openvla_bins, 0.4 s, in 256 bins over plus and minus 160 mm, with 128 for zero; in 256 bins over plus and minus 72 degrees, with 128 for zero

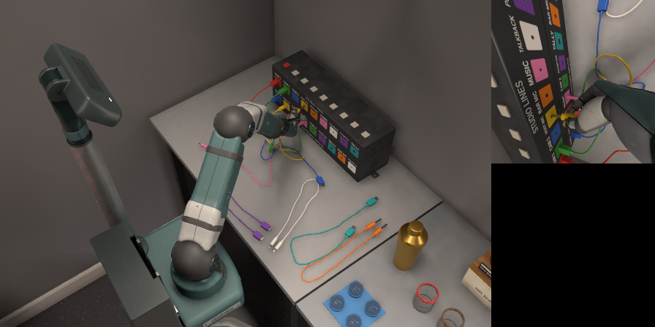R 176 -177 1863, 29 -70 65, 16 70 69, 2, tips 14 36 125, 15 62 126, 7 44 66. Base. Camera 1497, -6 -62 -78

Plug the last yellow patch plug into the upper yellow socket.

128 127 129 128 128 128 1 128 128 128 128 128 128 128 128 128 128 128 128
